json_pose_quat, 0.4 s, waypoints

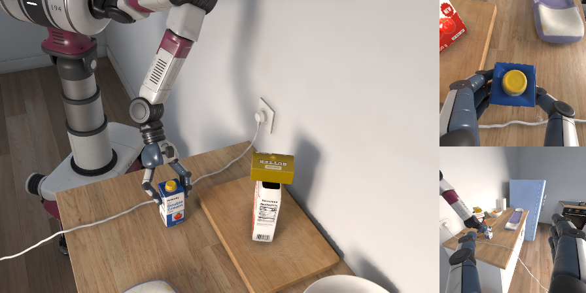R 439 20 1335, 44 89 -7, 89 -44 10, 126, tips 0 -75 145, 23 74 147, 0 74 147, -23 74 147. L 443 566 988, 44 47 -77, 74 -68 0, 48, tips 0 33 144, 23 -32 146, 0 -33 147, -23 -33 147. Camera 1122 906 1812, -72 -23 -65, -34 94 5
{"right": {"position": [0.439, 0.020, 1.335], "rotation": [0.331, -0.603, -0.415, -0.596], "gripper": 0.126, "thumb": [0.000, -0.075, 0.145], "index": [0.023, 0.074, 0.147], "middle": [0.000, 0.074, 0.147], "ring": [-0.023, 0.074, 0.147]}, "left": {"position": [0.443, 0.566, 0.988], "rotation": [0.138, -0.860, -0.378, -0.314], "gripper": 0.048, "thumb": [0.000, 0.033, 0.144], "index": [0.023, -0.032, 0.146], "middle": [0.000, -0.033, 0.147], "ring": [-0.023, -0.033, 0.147]}}

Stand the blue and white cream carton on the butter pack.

{"left": {"position": [0.434, 0.607, 1.128], "rotation": [0.178, -0.802, -0.490, -0.291], "gripper": 0.034, "thumb": [0.000, 0.006, 0.136], "index": [0.023, -0.017, 0.143], "middle": [0.000, -0.017, 0.144], "ring": [-0.023, -0.016, 0.143]}}
